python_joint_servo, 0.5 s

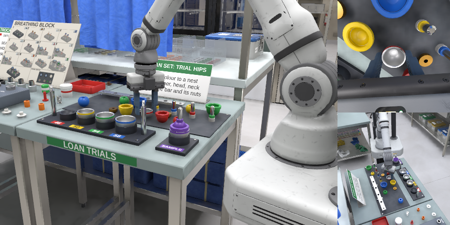R joints 1 29 112 0 38 30, 550 -5 27, 0 0 -100, -51 -86 0, 45. Torso joints 421. Camera -105 752 359, 57 -76 -32, -80 -60 2
arm.servo_j([0.009, 0.513, 1.957, -0.003, 0.669, 0.525])
arm.gripper.move(0.045)
torso.move(0.421)

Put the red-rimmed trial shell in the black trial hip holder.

arm.servo_j([-0.066, 0.503, 1.783, -0.003, 0.853, 0.599])
arm.gripper.move(0.039)
